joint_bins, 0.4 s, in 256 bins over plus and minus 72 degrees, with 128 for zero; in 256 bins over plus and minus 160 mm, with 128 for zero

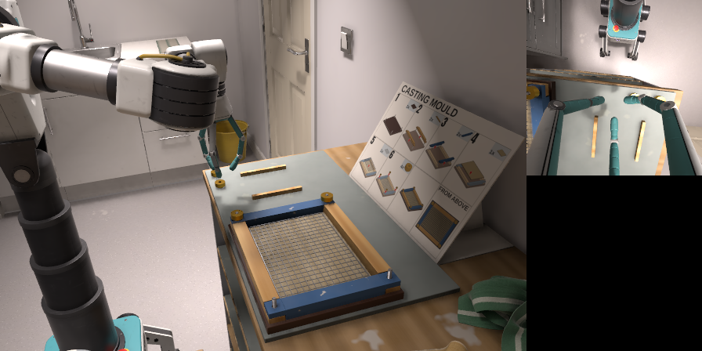R joints 78 32 -93 121 77 -87 24, 455 -25 946, -1 0 -100, 40 92 0, 43, tips 0 -28 199, 24 14 199, -24 14 199. Torso joints 448. Base. Camera 315 -1049 1459, 21 86 -47, 96 -27 -6

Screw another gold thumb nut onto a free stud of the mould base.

128 117 122 120 126 133 84 63 128 128 128 128 128 128 128 128 128 127 128 128 128
